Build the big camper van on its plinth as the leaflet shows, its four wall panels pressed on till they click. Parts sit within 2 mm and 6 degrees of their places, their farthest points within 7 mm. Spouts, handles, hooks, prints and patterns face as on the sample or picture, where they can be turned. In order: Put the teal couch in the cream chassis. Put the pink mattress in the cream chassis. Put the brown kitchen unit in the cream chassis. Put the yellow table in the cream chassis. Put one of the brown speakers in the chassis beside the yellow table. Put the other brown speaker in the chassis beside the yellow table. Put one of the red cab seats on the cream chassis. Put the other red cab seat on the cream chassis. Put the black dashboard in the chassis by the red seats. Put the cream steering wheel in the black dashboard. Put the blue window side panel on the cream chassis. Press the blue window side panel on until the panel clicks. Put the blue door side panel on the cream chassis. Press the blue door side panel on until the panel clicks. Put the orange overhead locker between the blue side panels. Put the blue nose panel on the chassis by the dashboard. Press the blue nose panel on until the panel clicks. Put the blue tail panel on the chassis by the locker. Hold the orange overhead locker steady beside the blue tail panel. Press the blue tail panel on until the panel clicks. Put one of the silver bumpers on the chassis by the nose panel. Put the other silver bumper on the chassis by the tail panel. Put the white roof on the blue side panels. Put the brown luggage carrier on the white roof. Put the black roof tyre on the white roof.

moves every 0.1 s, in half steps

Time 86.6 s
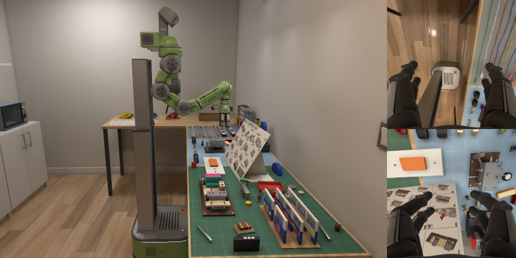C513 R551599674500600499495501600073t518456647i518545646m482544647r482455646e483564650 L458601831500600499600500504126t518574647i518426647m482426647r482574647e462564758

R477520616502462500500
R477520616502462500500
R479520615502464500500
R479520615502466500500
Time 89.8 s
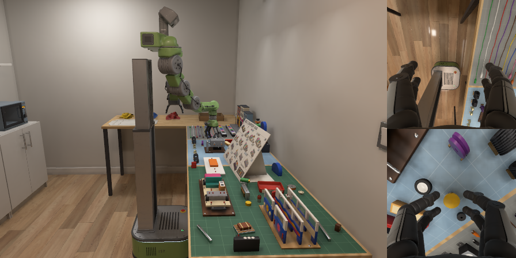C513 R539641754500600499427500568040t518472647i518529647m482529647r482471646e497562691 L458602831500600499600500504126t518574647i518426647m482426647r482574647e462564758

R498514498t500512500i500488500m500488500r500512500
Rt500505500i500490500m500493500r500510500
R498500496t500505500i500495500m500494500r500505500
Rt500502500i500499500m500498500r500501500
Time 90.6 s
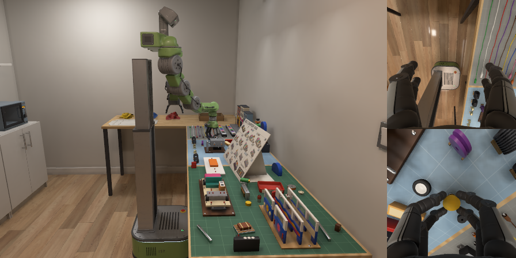C513 R539643754500600500427500568016t518484646i518516646m482517647r482483646e497562691 L458602831500600499600500504126t518574647i518426647m482426647r482574647e462564758

hold
Rt500504499m500494498
hold
Rt500503499m500495499
Rt500502499i500498499m500496499r500503499
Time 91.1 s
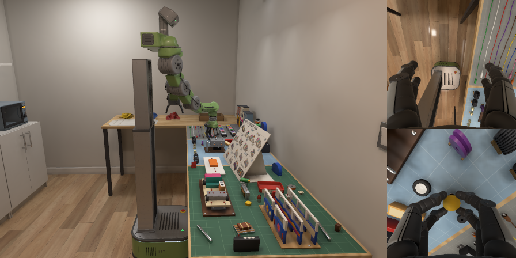C513 R539643753500600500427500568015t519485646i518515646m482516646r482484646e497562691 L458602831500600499600500504126t518574647i518426647m482426647r482574647e462564758

R498494498t500501500i500499500m500498500r500501500
R498480498
R498458496i500499500m500498500
R499430480500504500500t500501500i500499500r500501500
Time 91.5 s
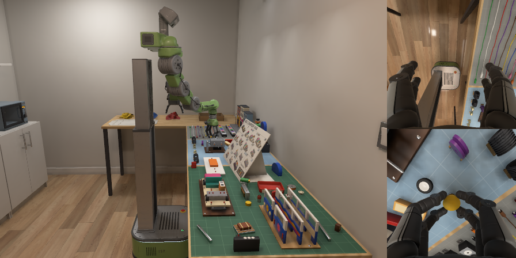C513 R539636753500600500427500569016t519484647i518516646m482517647r482484646e496563690 L458602831500600499600500504126t518574647i518426647m482426647r482574647e462564758

R499412458500506500500m500499500r500500499
R500416430500508500500i500500499m500499499
R500434404498508500500t500500499
R503452388498510502500
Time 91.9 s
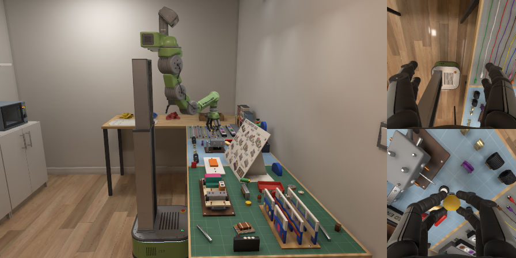C513 R539620737501600501431500573017t519484646i518517646m482517646r482483646e492568678 L458602831500600499600500504126t518574647i518426647m482426647r482574647e462564758

R505466383498510502500r500500501
R509476381498510500500t500503499i500496499m500495498r500504499
R511482379498512500500t500504499i500495499m500494498r500506499
R513488379496512502500
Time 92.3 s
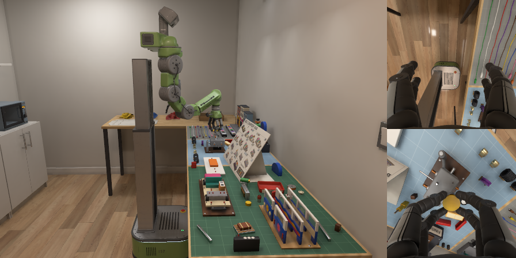C513 R542615712500600501438499578015t519485646i518515645m482516646r482484646e486572663 L458602831500600499600500504126t518574647i518426647m482426647r482574647e462564758

R515492379496512500500
R517496379498512500500
R519498377498512500500
R521498377498512500500t499503499
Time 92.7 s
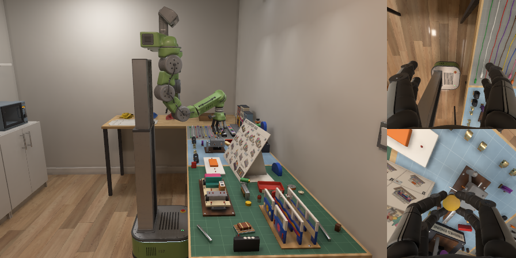C513 R546614686500600501445499583014t519485646i518515646m482516646r482484646e480573653 L458601831500600499600500504126t518574647i518426647m482426647r482574647e462564759

R523500378498512500500
R525500380498514500500
R525500378496514500500
R523500376496514500500
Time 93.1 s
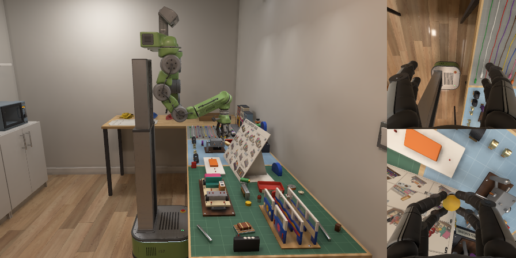C513 R551614661500600501453499588014t518485646i518515646m482516646r482484646e478573647 L458601831500600499600500504126t518574647i518426647m482426647r482574647e462564759

R523502378498514500500
R521502377498512500500i501497499m501496499
R521500377498512500500i501497499m501496499
R513502377498514500500i501497499m501496499
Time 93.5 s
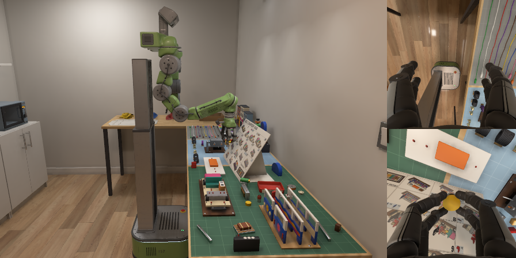C513 R555614635500600501462499592014t518485646i518515646m482516646r482485646e481572643 L458601831500600499600500504126t518574647i518426647m482426647r482574647e462564759

R503502376498514500500i501497499m501496499
R491502376498514500500
R481504379498514500500t500502500m501496499r501503499
R471504380498512498500m501496499r501503499
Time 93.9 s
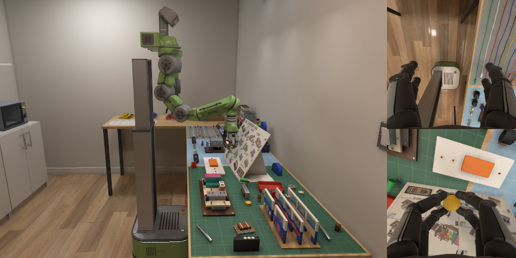C513 R553615610500600501471499596015t518485646i518515646m482516646r482485646e484571638 L458601831500600499600500504126t518574647i518426647m482426647r482574647e462564759

R465506380498512500500i501498500
R461506382496512500500t500501499i501499500m501498499r501502499
R459506384498512500500i501499500r501501500
R457508384498512500500i501499500m501499500r501500500
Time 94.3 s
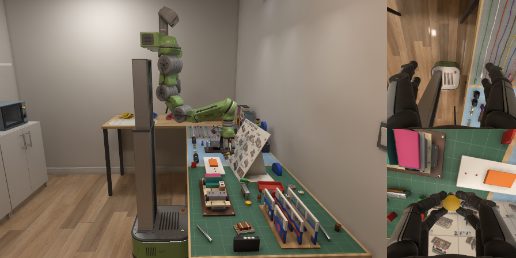C513 R545616585500600501480499598016t519484646i518516646m482517646r482484646e485570631 L458601831500600499600500504126t518574647i518426647m482426647r482574647e462564759

R455508385498512500500t500501500i501499500
R453508387498512500500t500503499i501496498m501495498r500504498
R449510389498510502500i501495498m501494498r500505498
R447510389498510500500i501496499m501496499r500504499
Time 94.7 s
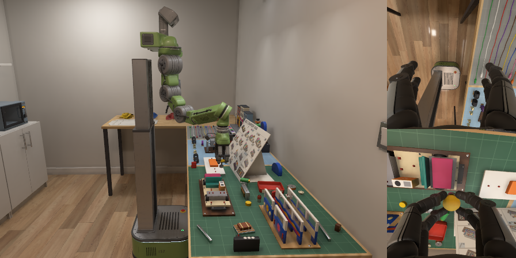C513 R535618561500600501488499599014t519485646i518515646m482516646r482484646e487568620 L458601831500600499600500504126t518574647i518426647m482426647r482574647e462564759

R447510391498510500500i501497499m501496499
R445512393498510500500i501496499m501495499r501504499
R446520397498508500500i501496499m501495499
R455538419498506500500i501497499m501496499
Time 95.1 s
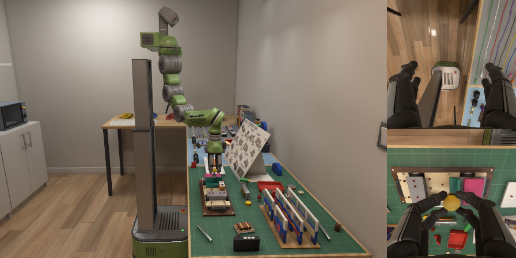C513 R524622539500600501495499600014t519485646i518515646m482516646r482484646e487565607 L458601830500600499600500504126t518574647i518426647m482426647r482574647e462564759

R469550446496504500500t499501500i501498499m501497499r501503499
R484548475i501499500m501498499r501502499
R496534492498502500500i501500500m501499500r501501500
R500516500t500501500i501500500r501500500
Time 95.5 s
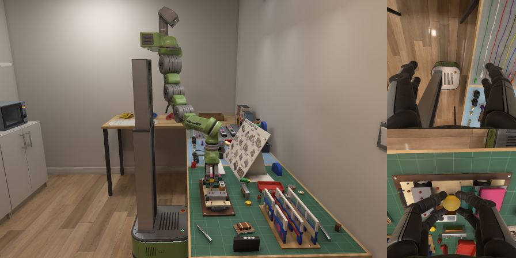C513 R522631533500600501497499600016t518484646i518516646m482517647r482484646e487565602 L458601830500600499600500504126t518574647i518426647m482426647r482574647e462564759

R500504502i501500500m500499500
Ri501500500
Ri501500500
Rt500500499
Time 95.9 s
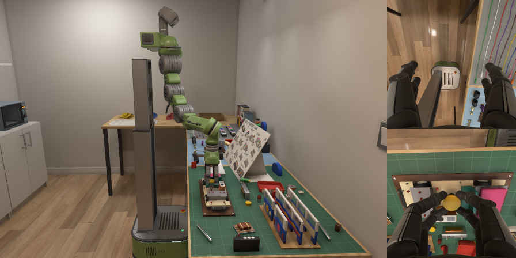C513 R522631534500600500497500600016t518484647i518516646m482517647r482484646e487565602 L458601830500600499600500504126t518574647i518426647m482426647r482574647e462564759

Rr500499500
R498498504m500499500
Rt500502500i501498499m500497499r500502499
R498500504t500504499i501495498m500495498r500506498
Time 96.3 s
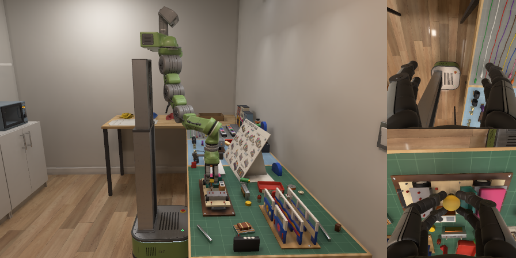C513 R522631534500600500497500600016t519484646i518516646m482516647r482483646e487565603 L458601830500600499600500504126t518574647i518426647m482426647r482574647e462564759

Ri501495498m500494498
hold
Ri501496499
Ri501497499
Ri501497499
hold
Rm501496499
Rr501504499
R500500500i501497500
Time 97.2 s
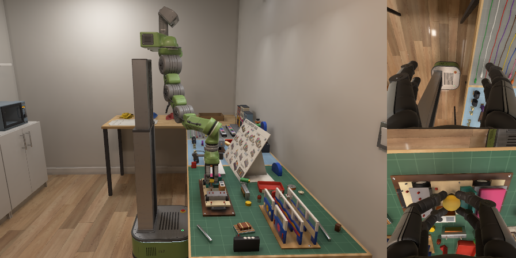C513 R522631534500600500497500600014t519485646i518515645m482516646r482484646e487565603 L458601830500600499600500504126t518574647i518426647m482426647r482574647e462564759

R502506500t499502500i501497500
R502512500i501497499m501496498r501503499
R500512502t500501500i501498499m501497499r501502499
R498510502i501499499m501498499r501501499
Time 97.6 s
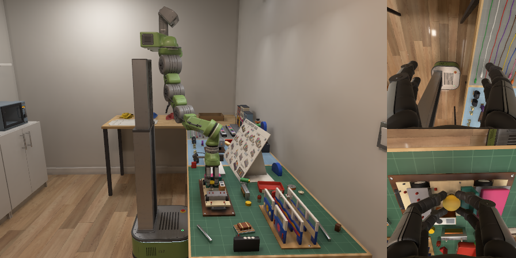C513 R522634534500600500497500600015t518484646i518515646m482516646r482484646e487565602 L458601830500600499600500504126t518574647i518426647m482426647r482574647e462564759

R498510500t500501500i501500500m501499500r501501500
R498508500i501500500m501499500r501500500
Ri501500500m501499500
Rt499500500i501500500m501499500
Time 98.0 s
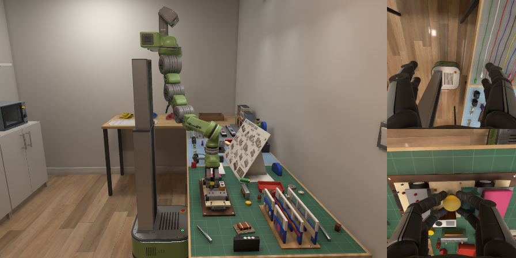C513 R522635534500600500497500600015t519485647i518516646m482517647r482484646e487565602 L458601831500600499600500504126t518574647i518426647m482426647r482574647e462564759

Ri501500500m501499500
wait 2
Rm500499500
Rt500499500i500501500m500501500r500499500
Rt500498500i500502500m500502500r500498500
Rt500497500i500503500m500503500r500497500
Rt500497500i500503500m500503500r500496500
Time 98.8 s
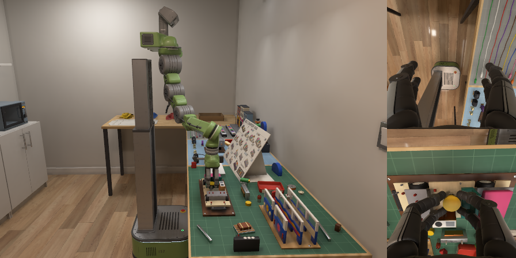C513 R522635534500600500497500600020t518482647i518518646m482519647r482482646e487565602 L458601830500600499600500504126t518574647i518426647m482426647r482574647e462564759

Rt500497500m500503500
Rr500499500
Rt500498500
hold
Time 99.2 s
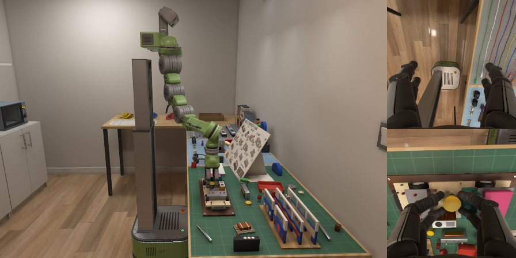C513 R522635534500600500497500600025t518479647i518520646m482521647r482479646e487565602 L458601830500600499600500504126t518574647i518426647m482426647r482574647e462564759

R500492502
R500480502
R498472500
R498472500i500501500
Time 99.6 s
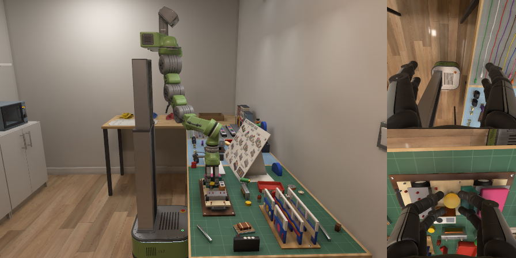C513 R522632534500600500497500600026t518478647i518520646m482522647r482480646e487565603 L458601830500600499600500504126t518574647i518426647m482426647r482574647e462564759

R498480502r500499501
R498490502
hold
hold
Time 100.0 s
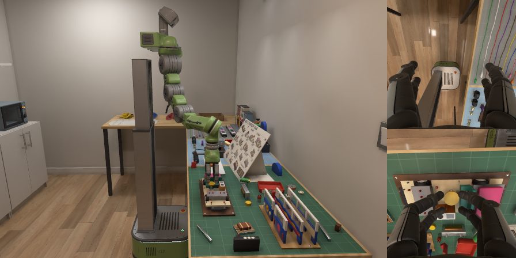C513 R522629534500600500497500600027t518478647i518521646m482522647r482478647e487565603 L458601830500600499600500504126t518574647i518426647m482426647r482574647e462564759

R502480506i500501501
R507462518500498502500
R519456553500496502500i500501500
R531458588500492504500
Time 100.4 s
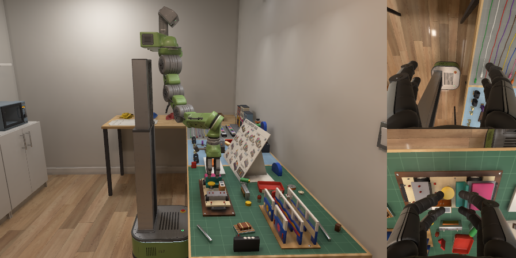C513 R524623539499600500495500600028t518478647i518522647m482522647r482478647e487565606 L458601830500600500600500504126t518574647i518426647m482426647r482574647e462564759

R541466612500490506500
R543474618502490506500
R543480618504490506500
R543482618502490506500
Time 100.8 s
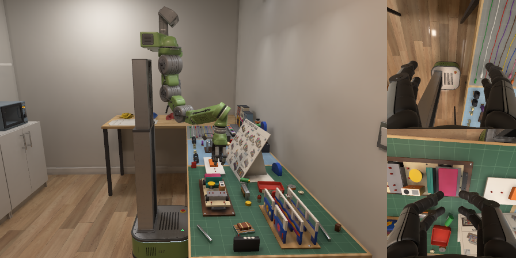C513 R533617563495600500488500599028t518478647i518522646m482522647r482478647e487568621 L458601831500600499600500504126t518574647i518426647m482426647r482574647e462564758

R539484618502490506500
R535486620502488506500
R531490620502488506500
R529492622502488506500
